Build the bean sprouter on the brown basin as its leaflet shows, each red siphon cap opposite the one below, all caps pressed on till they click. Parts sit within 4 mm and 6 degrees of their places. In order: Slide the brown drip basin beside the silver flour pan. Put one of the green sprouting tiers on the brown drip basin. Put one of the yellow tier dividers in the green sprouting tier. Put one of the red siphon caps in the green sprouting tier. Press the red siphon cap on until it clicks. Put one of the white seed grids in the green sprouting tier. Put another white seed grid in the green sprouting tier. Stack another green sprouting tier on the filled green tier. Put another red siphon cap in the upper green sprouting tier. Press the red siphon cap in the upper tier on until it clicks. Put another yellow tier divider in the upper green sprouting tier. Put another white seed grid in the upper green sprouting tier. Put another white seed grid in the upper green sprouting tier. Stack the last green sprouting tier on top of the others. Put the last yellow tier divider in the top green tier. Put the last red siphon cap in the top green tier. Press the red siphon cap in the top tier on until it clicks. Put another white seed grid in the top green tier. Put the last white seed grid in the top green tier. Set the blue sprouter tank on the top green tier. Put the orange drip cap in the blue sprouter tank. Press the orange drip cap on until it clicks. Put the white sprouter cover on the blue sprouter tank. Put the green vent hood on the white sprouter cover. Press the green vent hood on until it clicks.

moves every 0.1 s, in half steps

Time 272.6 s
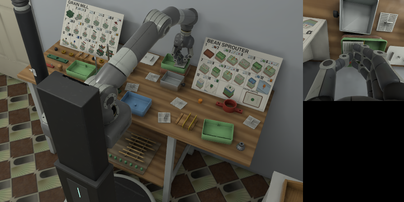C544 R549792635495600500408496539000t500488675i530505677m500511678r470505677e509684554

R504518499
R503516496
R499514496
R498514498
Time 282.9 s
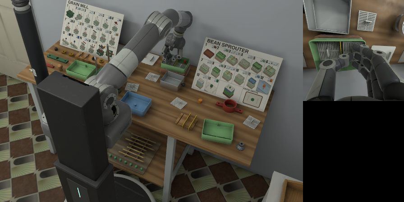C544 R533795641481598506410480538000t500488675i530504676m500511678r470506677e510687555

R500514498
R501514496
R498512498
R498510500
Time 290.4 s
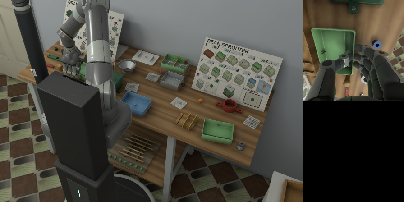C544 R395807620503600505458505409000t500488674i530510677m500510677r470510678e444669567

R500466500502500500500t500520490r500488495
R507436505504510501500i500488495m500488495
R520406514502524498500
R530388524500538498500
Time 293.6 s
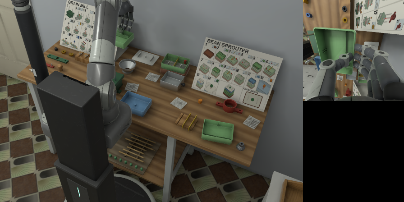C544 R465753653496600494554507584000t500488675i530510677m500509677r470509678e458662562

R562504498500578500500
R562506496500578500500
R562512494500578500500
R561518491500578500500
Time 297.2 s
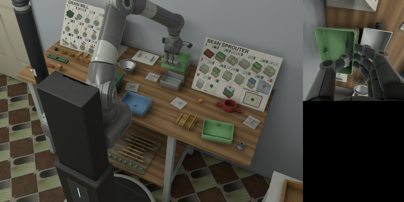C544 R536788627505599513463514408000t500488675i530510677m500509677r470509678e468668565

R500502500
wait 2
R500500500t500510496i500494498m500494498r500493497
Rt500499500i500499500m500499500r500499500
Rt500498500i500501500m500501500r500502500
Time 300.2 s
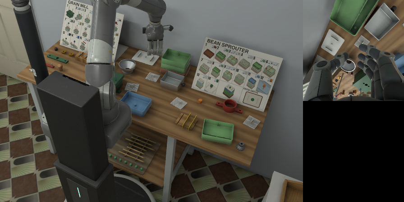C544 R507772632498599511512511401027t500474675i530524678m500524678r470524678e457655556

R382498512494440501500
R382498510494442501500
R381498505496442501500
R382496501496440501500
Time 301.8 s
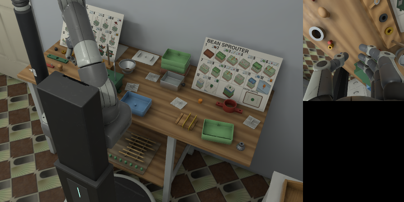C544 R403787622503600496592499538028t500473675i530524678m500524678r470524678e422656551

R391538464500444498500
R403544467500450498500
R416550469502458498500
R441552476502470500500
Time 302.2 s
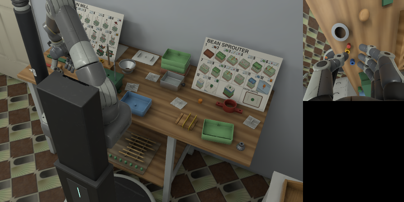C544 R382797614506600498571497570028t500473675i530524678m500524678r470524678e412661551

R466546485502482500500
R489526496
hold
hold
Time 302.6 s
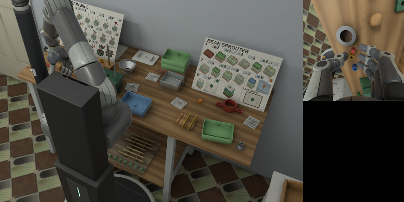C544 R377803612507600499565496576028t500473675i530524678m500524678r470524678e408665552

hold
R500500500
hold
R500506500
R502516500
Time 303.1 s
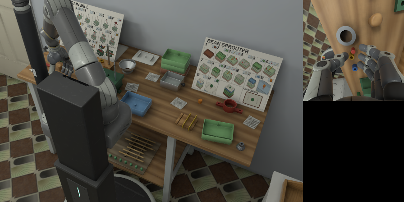C544 R377803612506600499565496576028t500473675i530524678m500524678r470524678e408665552

R502524500
R500526500
R500522500
R500516500
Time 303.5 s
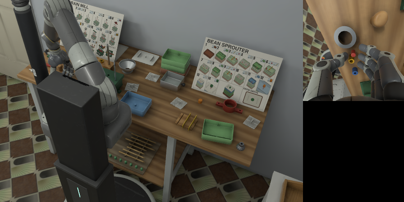C544 R377809612506600499565496576028t500473675i530524678m500524678r470524678e407669554

R500510500
hold
hold
hold
Rt500504500i500496500m500495500r500495500
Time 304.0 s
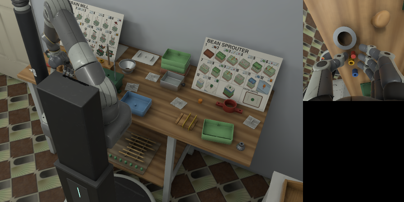C544 R377810613506600499565496576028t500473675i530524678m500524678r470524678e407669554

hold
Ri500496500r500495500
Rt500504500i500496500m500496500r500496500
Rt500504500i500496500m500497500
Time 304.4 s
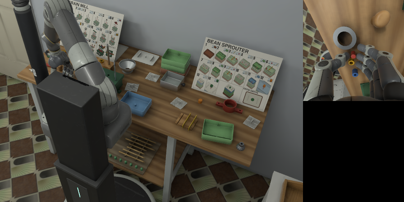C544 R377810613506600499565496576018t500478675i530519678m500519678r470518678e407669554

Rt500499500i500501500m500501500r500499500
Rt500502500i500499500m500499500r500498500
Ri500499500m500499500r500499500
hold
Rt500504499i500497499m500497499r500498499
R502490500t500501500i500499500m500499500r500501500
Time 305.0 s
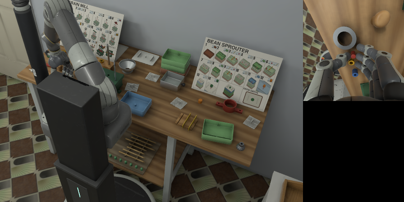C544 R377810613506600499565496576014t500480675i530517678m500517678r470516678e407669554

R502468500t500502500r500498500
R512444500498502500500t500504499i500499500m500498500r500497500
R532426504498506502500t500505498i500498499m500496499r500496499
R563426510498514502500t500504499r500498499
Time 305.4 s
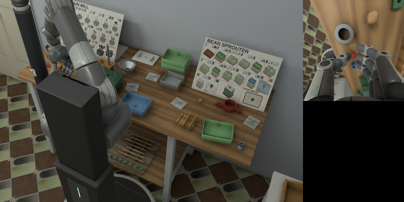C544 R380799613506600499567497574012t500482675i530516677m500517678r470514678e411662551

R597438513495522503500i500498500
R619450517495528503500t500501500i500500501m500497499
R627456519495530505500
R627462519495530505500t500499500
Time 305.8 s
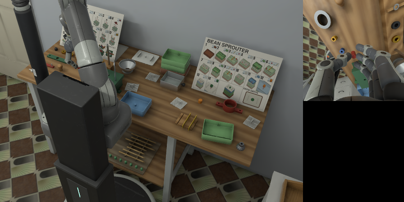C544 R404787617502600495580501560012t500482675i530515678m500517678r470513677e426653549

R631466519495530503500i500501500m500498499r500501501
R631472519497530504500
R633480518497532506500
R635486518497532506500m500499500
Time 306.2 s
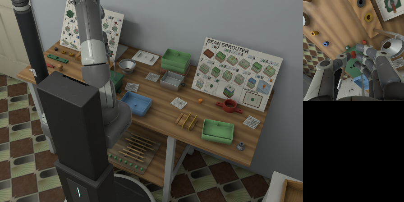C544 R433781621497600493592506539013t500481675i530515678m500517678r470514678e440649550

R635488520497530506500
R631488517499530506500
R633488516499532506500
R635488518499532504500
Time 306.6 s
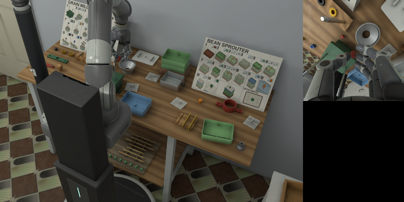C544 R463778626490599493598511515013t500481675i530516678m500517678r470514678e454651552

R633490520499532504500
R631488517501532506500
R633488518501530506500
R635488516501530504500
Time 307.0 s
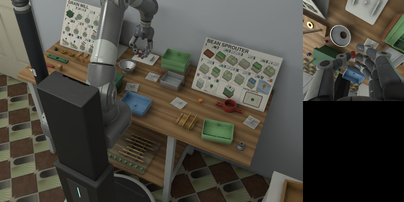C544 R493775630485599496598515491013t500481675i530516678m500517678r470514678e468657556

R633490518503532505500
R625496516503530505500
R617510515503526505500
R591524512501522504500
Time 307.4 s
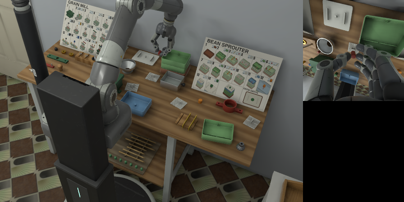C544 R521775634480598501593519470013t500481675i530516678m500517678r470514678e483667560

R554534506502514502500
R524530505502506500500
R510518502502502498500
R504508501
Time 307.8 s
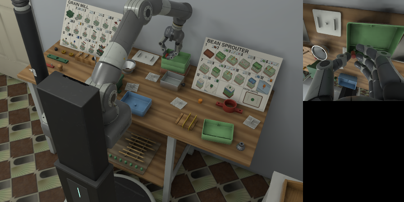C544 R529781636479598502591520463013t500481675i530516678m500517678r470514678e488674562

hold
hold
hold
hold
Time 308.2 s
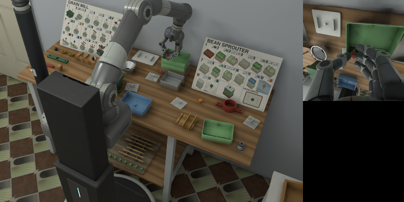C544 R529781635479598503591520463013t500481675i530516678m500517678r470514678e488674562

R498508500500500498500
R496516497501500496500
R496518497
R500516500
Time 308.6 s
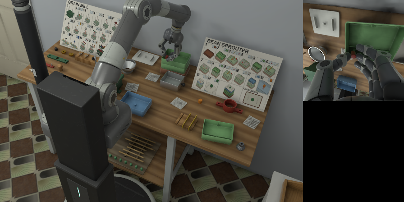C544 R528784635481598503591519463013t500481675i530516678m500517678r470514678e487674562

R500512500
R500510500
R500508500
R500508500
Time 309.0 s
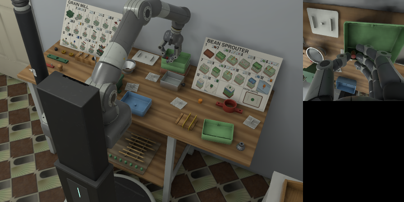C544 R529787635481598503591519463013t500481675i530516678m500517678r470514678e488675563

hold
hold
hold
R502498498
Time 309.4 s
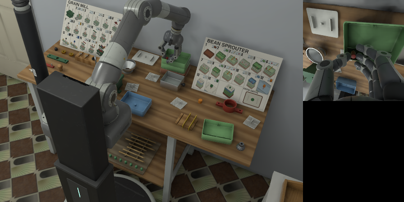C544 R529787635481598503591519463013t500481675i530516678m500517678r470514678e488675563

Rm500499500
R502498498t500498500i500502500m500502500r500502500
R502496498t500497500i500503500m500503500r500503500
R502494498
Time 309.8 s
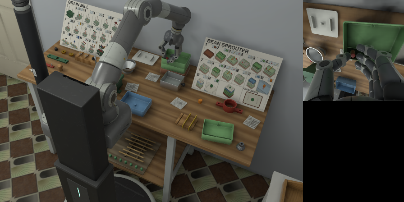C544 R529786635481598503591519463016t500479675i530517678m500519678r470516678e488675562

R502492500t500499500i500502500r500504500
R495486503500502502500i500502500
R491482504r500503500
R487482506499502504500
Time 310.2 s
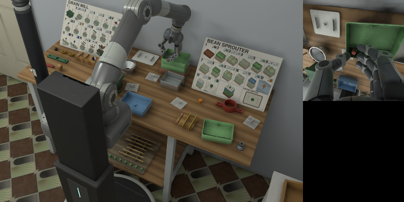C544 R528783636480598503591520462018t500479675i530520678m500520678r470519678e487674562

R487488506499502504500
Rt500499500
R498498502500500502500
hold
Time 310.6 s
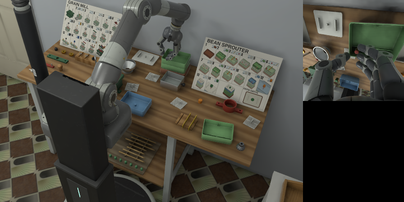C544 R526782636478598503590521462019t500478675i530520678m500520678r470520678e487674562

hold
R500504500t500503500i500496500m500495500r500496500
R500506500t500504500m500494500r500495500
R500508498i500495500r500495500
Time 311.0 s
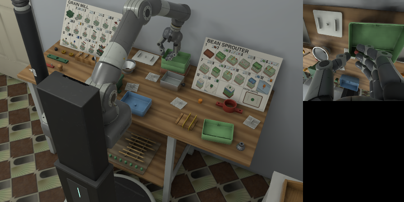C544 R526783636478598503590521462013t500480675i530517678m500516678r470517678e488675562

R500506498t500504500i500495500m500494499r500495500
R500506500t500504500i500495500m500494499r500495500
R500506500t500504500i500495500m500495500r500495500
R500508500502500500500t500504500i500495500m500496500r500495500
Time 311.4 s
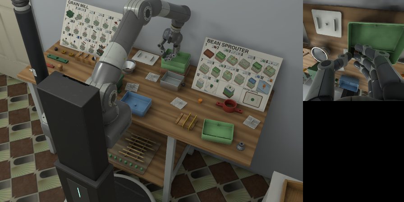C544 R526784636478598503590521462004t500484675i530512678m500510678r470512678e488675563

R500508500t500504500i500495500m500496500r500495500
R500508500t500504500i500496500m500497500r500496500
R500512500t500504500
R500516500t500504500
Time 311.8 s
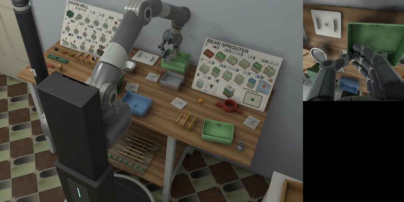C544 R527786636478597504590522462000t500487676i530507678m500507678r470507678e488676563

R498522498t500501499r500499499
R498526500t500503498i500498499m500499500r500498499
R496528499t500503499
R496526499t500502499m500501501
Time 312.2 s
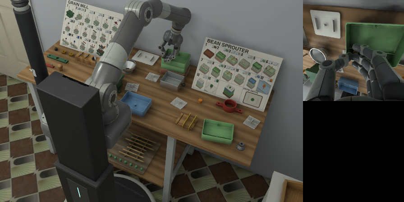C544 R527787636478597505590522462000t500487675i530506677m500505676r470505677e489676563

Rm500502502
Rt500501499
R494524501m500503502
R494522501
R494510501t500501500m500504503
R494496501t500500499m500504503
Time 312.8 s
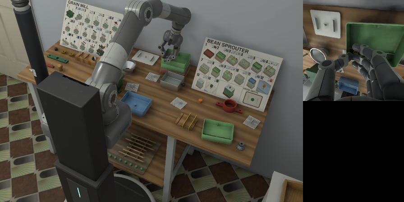C544 R527787636478597505590522462000t500487674i530505677m500505675r470505677e489676563

R496482499t500499500
R498474500m500502501
R500478500t500502500m500499500
R502490498t500506498i500498499m500497499r500498499
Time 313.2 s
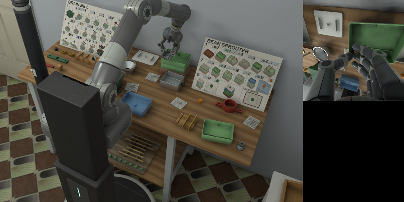C544 R526783636478597504590522462000t500486674i530505677m500509678r470505677e488674562

R502498498t500507498i500497499m500496499r500497499
hold
Rt500500501i500501501m500499500r500501501
hold
R501496496
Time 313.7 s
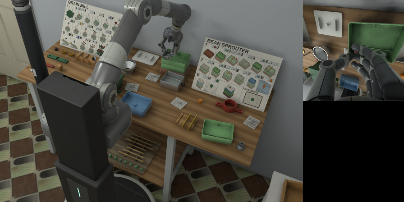C544 R527782636478597504590522462000t500488675i530504677m500509678r470504677e488674562

R504476478498502498500t500498500i500504500m500501499r500504500
R511458453499502496500t500496501i500507501m500505500r500508501
R522464417499502494500t500494501i500510501m500507500r500510501
R532484386498504491500e497428442
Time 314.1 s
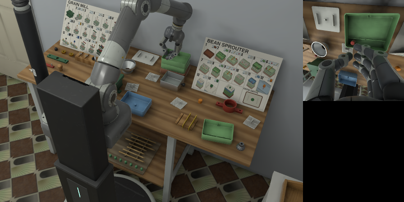C544 R530776625481598504590519460004t500485675i530510678m500512678r470510678e486664556

R535506372498504491500i500505500r500505500e501438443
R535520370496502491500
R535528372496504491500
R535528372496504491500t500501500m500499500
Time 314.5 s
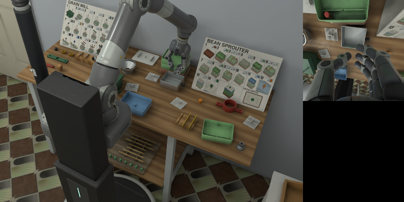C544 R537779601487599503590513458011t500482676i530515678m500516678r470515678e486652544

R537528371496504491500t500501500
R537528371496504491500
R535528370496504491500
R535528372496504491500
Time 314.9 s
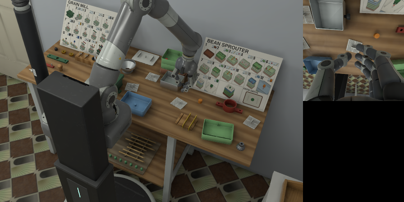C544 R546785572494600501589506455009t500483676i530515678m500515678r470515678e489647535

R535528372496504491500
R535530374496504491500
R531538384496502491500
R528544399496502491500
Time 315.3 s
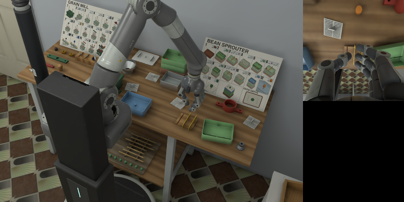C544 R554792544501600499588499452009t500483676i530515678m500515678r470515678e495646527

R520548430
R510544459498502498500
R505526483
R501508496
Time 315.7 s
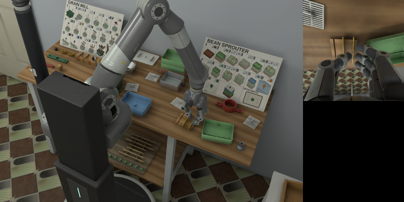C544 R558802530503600498587496451009t500483676i530515678m500515678r470515678e503649525

hold
hold
R500512502500500498500
R500524502
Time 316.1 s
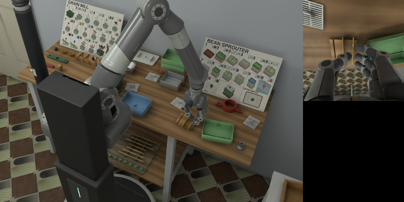C544 R558803530505600498587495451009t500483676i530515678m500515678r470515678e503650526

R500528500
R500524500
R500520500
R500514500
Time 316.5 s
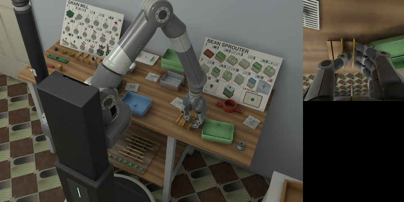C544 R558809530505600498587495451009t500483676i530515678m500515678r470515678e507653527

R500506500
R500502500
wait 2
Rt500505500i500495500m500495500r500495500
hold
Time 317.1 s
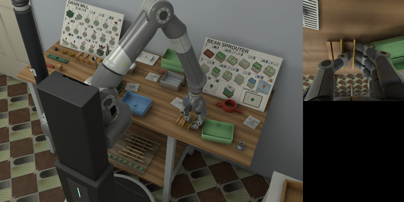C544 R558809530505600498587495451008t500484676i530515678m500514678r470515678e507654527

Ri500495500m500494500r500495500
Rt500505500i500495500m500495500r500495500
R500490500498500498500t500501499i500499499m500499499r500499499
R500472500495500493500t500504498i500499499m500498498r500498499
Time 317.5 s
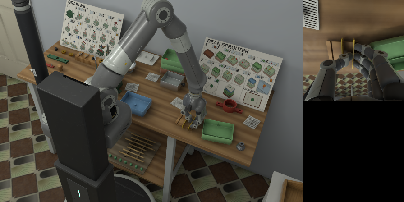C544 R558809530505600497587494451000t500487676i530510679m500510679r470510679e506653527

R497450514495490493500t500507496i500498498m500497497r500497498
R493432535498470498500i500497499
R491436557500452502500m500496499
R492452572499438504500
